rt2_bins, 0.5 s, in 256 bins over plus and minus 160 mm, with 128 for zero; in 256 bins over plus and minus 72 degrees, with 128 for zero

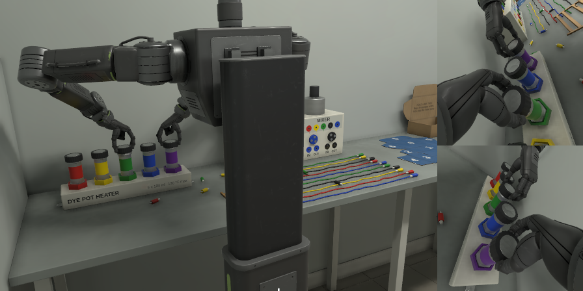R 483 59 176, 0 -1 -100, 47 88 -1, 52, tips 12 7 105, 20 72 106, 5 72 105, -8 34 48, -18 33 44. L 493 236 181, 0 0 -100, -38 93 0, 52, tips 14 -7 105, 20 -72 105, 5 -72 105, -8 -34 48, -18 -34 44. Base. Camera -825 452 528, 88 -40 -27, -43 -90 -4

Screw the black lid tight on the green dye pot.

0 128 127 128 128 127 82 137 128 128 128 128 128 128 128 128 128 127 129 127 127 130 128 128 128 128 128 128 50 136 128 128 128 128 128 128 128 128 128 127 127 127 128 127 127 128 128 128
